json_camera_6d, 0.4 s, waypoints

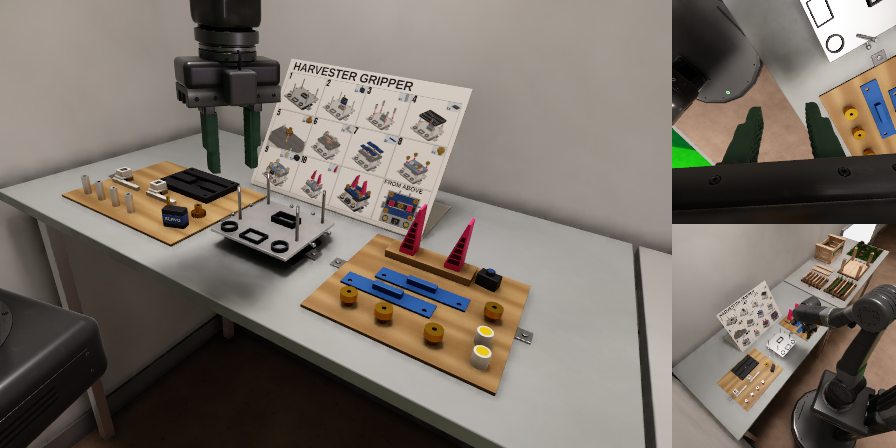R -131 -81 542, -7 88 46, 84 -20 51, 38. Base. Camera 399, 7 -88 -47
{"arm": {"position": [-0.131, -0.081, 0.542], "rotation": [-0.544, -0.423, 0.725, 0.837, -0.203, 0.509], "gripper": 0.038}, "base": [0.000, 0.000, 0.000]}

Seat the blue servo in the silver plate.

{"arm": {"position": [-0.209, -0.075, 0.646], "rotation": [-0.847, -0.307, 0.434, 0.526, -0.367, 0.767], "gripper": 0.038}, "base": [0.000, 0.000, 0.000]}
